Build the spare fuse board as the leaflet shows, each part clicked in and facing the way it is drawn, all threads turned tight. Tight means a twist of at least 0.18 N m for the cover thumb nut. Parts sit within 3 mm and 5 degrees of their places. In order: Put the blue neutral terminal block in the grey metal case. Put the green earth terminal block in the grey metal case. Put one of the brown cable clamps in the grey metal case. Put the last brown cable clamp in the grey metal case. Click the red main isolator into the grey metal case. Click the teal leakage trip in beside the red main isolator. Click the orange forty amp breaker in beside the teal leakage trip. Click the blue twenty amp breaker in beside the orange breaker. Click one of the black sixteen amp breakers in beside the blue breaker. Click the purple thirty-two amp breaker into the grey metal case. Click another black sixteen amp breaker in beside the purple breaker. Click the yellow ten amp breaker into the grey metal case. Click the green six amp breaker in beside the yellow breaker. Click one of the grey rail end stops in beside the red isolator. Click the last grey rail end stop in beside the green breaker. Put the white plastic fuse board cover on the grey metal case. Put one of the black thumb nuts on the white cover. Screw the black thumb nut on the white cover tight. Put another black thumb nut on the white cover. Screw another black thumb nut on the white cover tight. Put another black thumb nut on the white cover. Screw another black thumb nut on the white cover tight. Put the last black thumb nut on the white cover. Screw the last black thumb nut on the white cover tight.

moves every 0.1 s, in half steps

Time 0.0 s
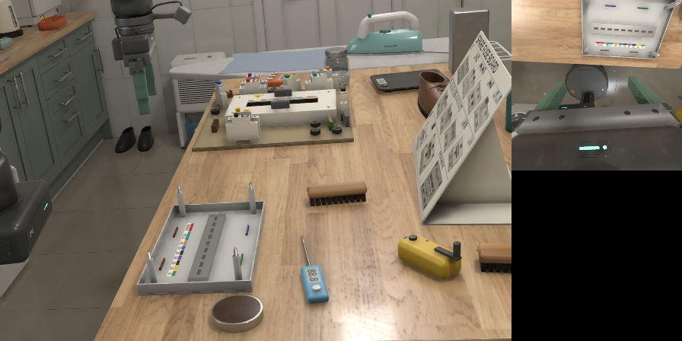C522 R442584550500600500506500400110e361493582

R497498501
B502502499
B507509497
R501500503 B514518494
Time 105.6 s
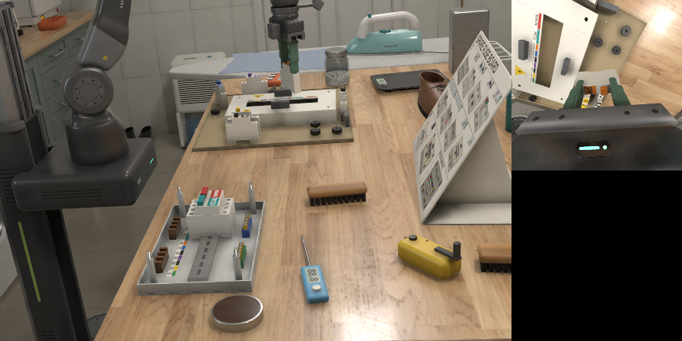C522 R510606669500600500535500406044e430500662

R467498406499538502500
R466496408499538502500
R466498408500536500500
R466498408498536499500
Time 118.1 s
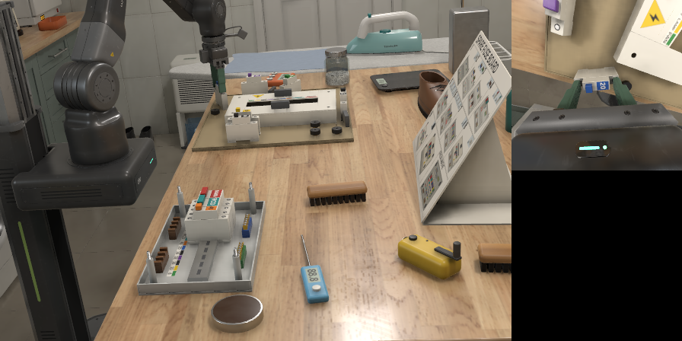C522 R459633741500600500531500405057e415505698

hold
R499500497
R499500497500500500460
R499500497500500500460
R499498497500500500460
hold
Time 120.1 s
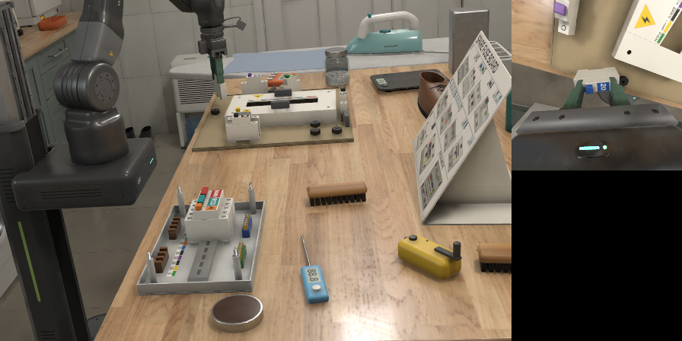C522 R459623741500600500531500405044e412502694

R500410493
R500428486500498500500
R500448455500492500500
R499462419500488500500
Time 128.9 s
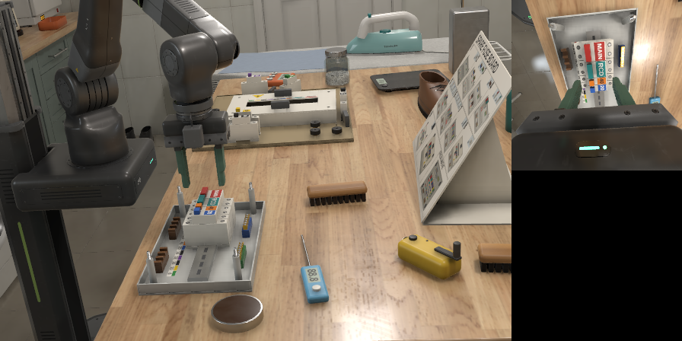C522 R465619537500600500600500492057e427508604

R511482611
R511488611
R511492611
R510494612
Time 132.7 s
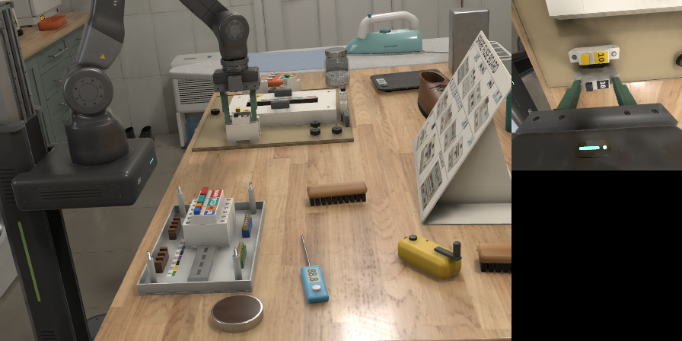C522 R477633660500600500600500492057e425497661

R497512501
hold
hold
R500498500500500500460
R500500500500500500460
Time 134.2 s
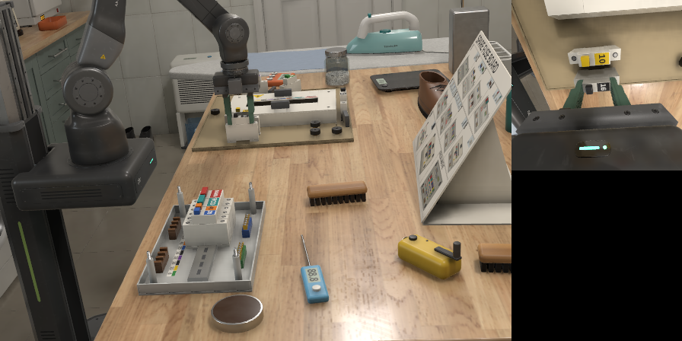C522 R477634660500600500600500492044e426498662

R500482500
R500462500
R498432499
R498410499
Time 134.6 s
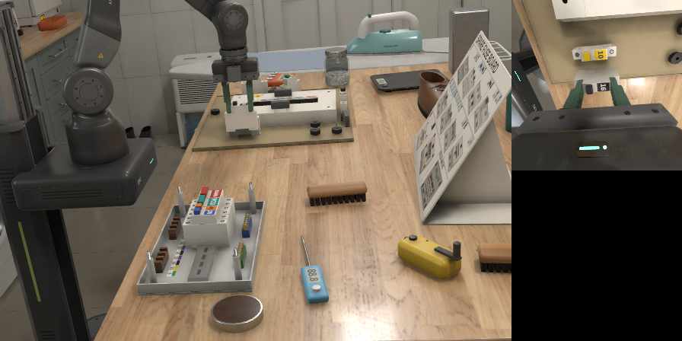C522 R477623660500600500600500492044e419495659

R498412496
R497428486
R495448455
R492464422
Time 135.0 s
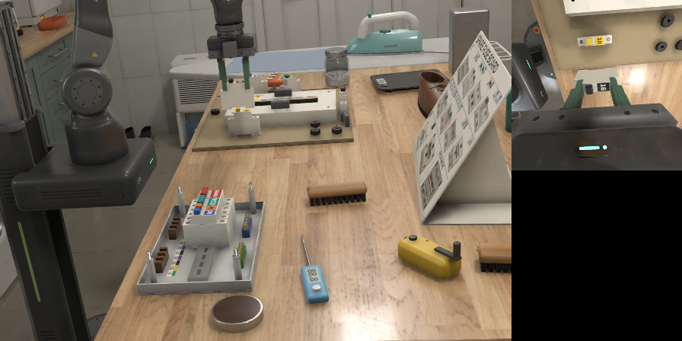C522 R476609654500600500600500492044e406491655

R489476401
R487484393
R488490388
R488494388
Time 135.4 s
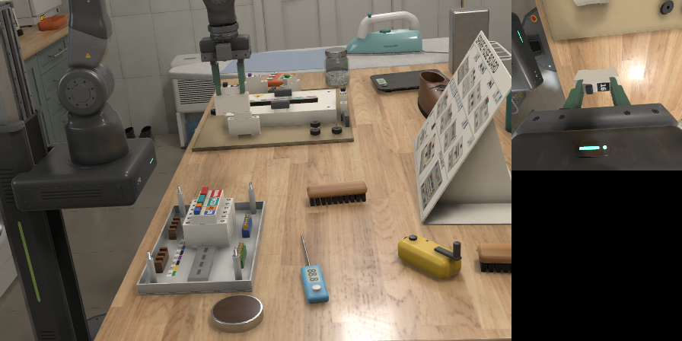C522 R474606631500600501600500492044e403491649

R486496387
R486498387
R488498388
R488498388
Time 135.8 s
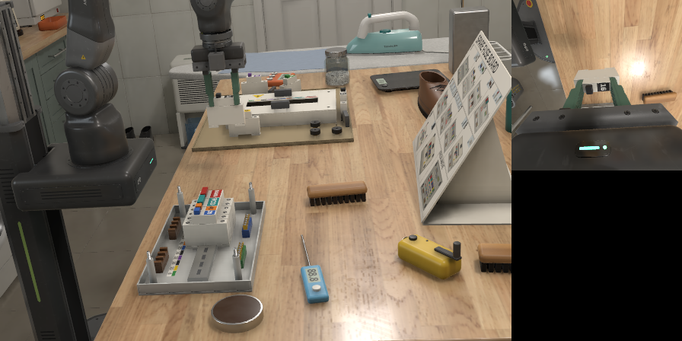C522 R472605607500600501600500492044e406491644

R488500388
R488500388
R488500388
R488500388
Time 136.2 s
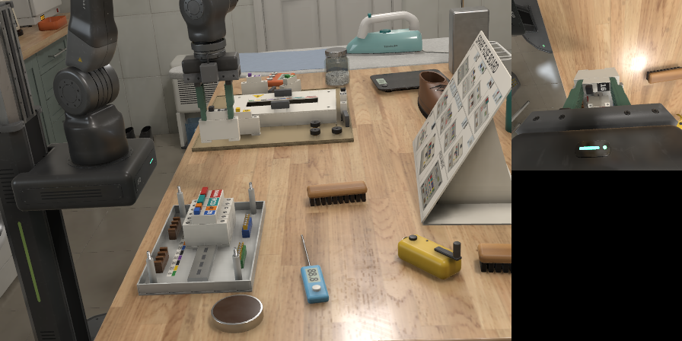C522 R469605583500600501600500492044e412494635

R488502388
R488502388498502499500
R488502388
R488502388
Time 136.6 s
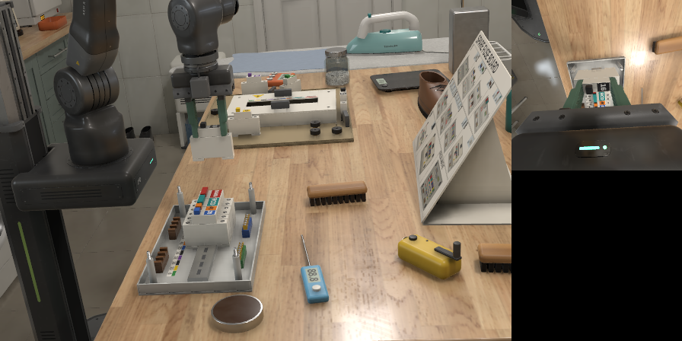C522 R467606558500600500600500491044e418498623

R487502390
R487504390
R488508391
R487512393
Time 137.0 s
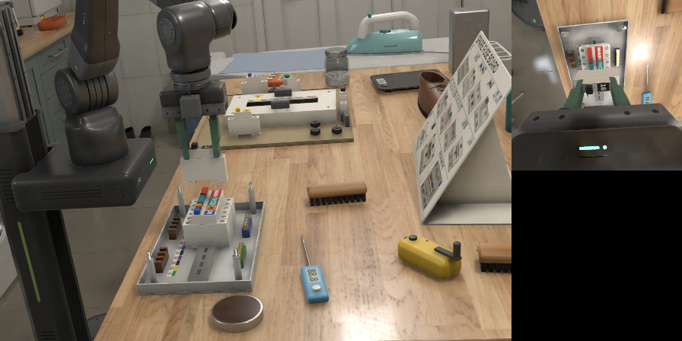C522 R464608534500600500600500491044e423505608

R488520403
R488528417
R493544448
R497558479
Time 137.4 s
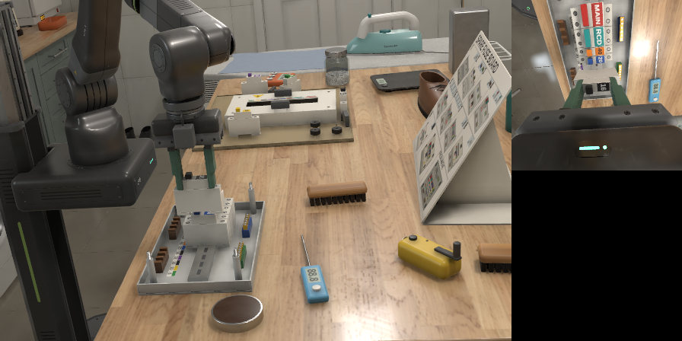C522 R463616518500600500600500491044e427514594

R498564499
R500562504
R500552504
R498538503
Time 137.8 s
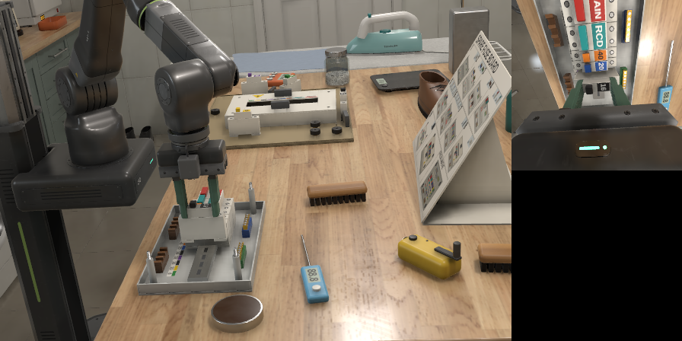C522 R463628519500600500600500491044e430519590

R498520503
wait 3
R499498502
hold
R498496503
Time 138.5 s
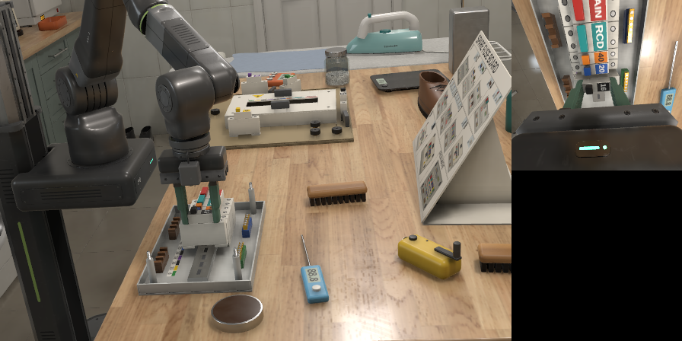C522 R463630519500600500600500491044e431520589

hold
hold
hold
R497504508
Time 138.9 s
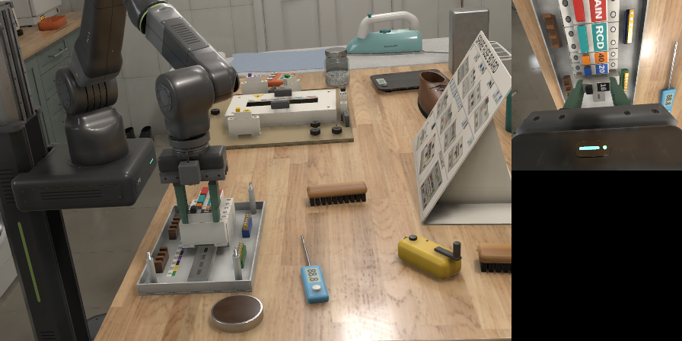C522 R463630519500600500600500491044e431519589

R499510513
R500512512
R498514506
R498516503
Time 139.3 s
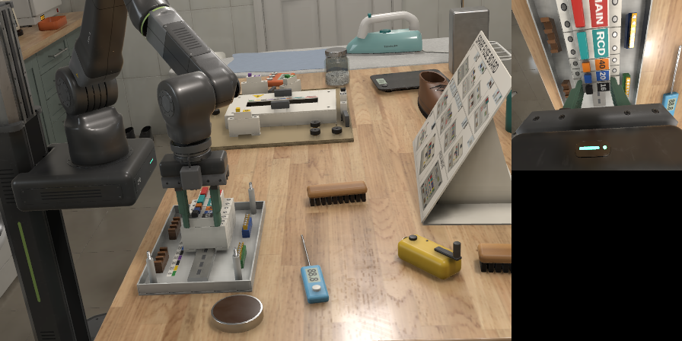C522 R463634521500600500600500491044e432520589

R498520503
R499526502
R499534502
R499536502
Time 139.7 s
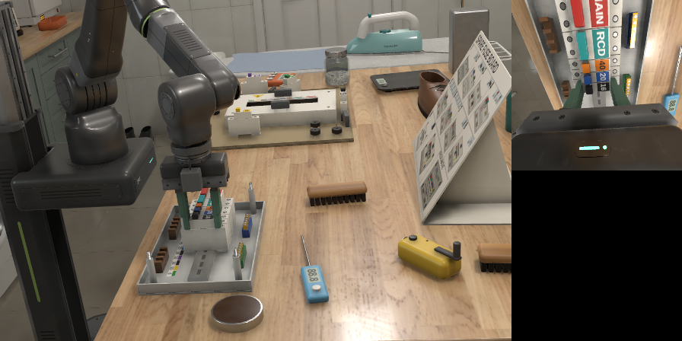C522 R463634521500600500600500492044e432521588

R498532503
R498520503
R498506503
R498498503
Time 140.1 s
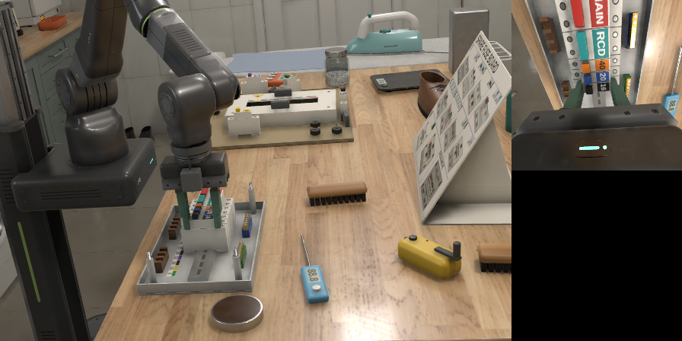C522 R463634520500600500600500492044e432520589

R498492503
R498490503
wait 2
R498490503500500500510
R498490503500500500507
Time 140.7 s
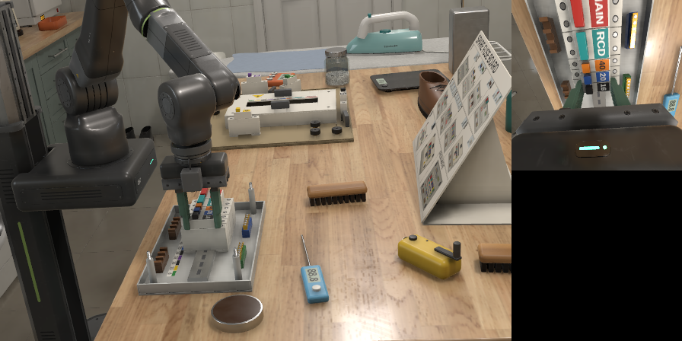C522 R463634521500600500600500492044e432520589

hold
hold
hold
hold
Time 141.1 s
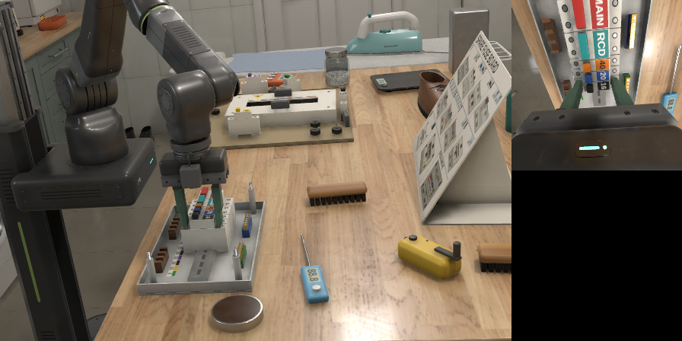C522 R463633521500600500600500492051e431519590

hold
hold
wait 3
R499484502
R498464503
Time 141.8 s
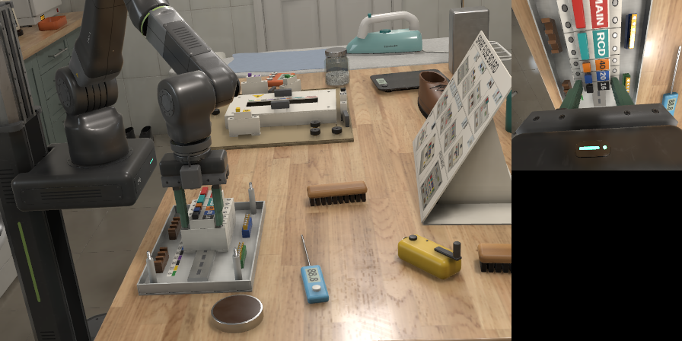C522 R463632521500600500600500492051e431519590

R500446512
R501440524500500500506
R504448557
R507460587
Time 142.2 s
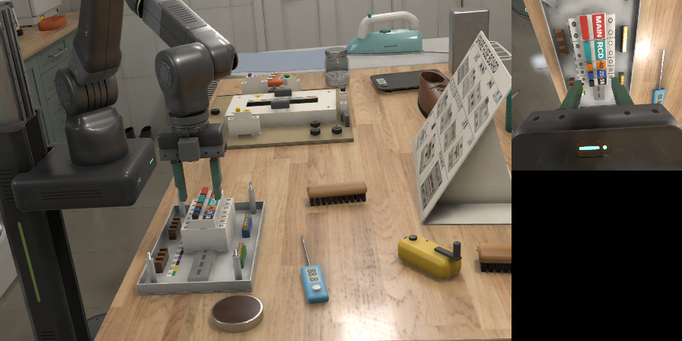C522 R463621526500600500600500491051e428513597

R509472605
R509482610
R509488610
R510490608
